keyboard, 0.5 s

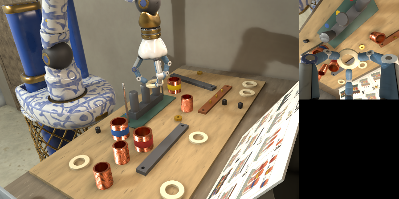R -10 335 768, 0 100 -1, 96 -1 -26, 48, tips 0 -34 136, 27 16 133, -28 15 134. Base. Camera 498, -4 46 89, 100 9 0

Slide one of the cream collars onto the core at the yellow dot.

> a33 f12 w76 e17 x15
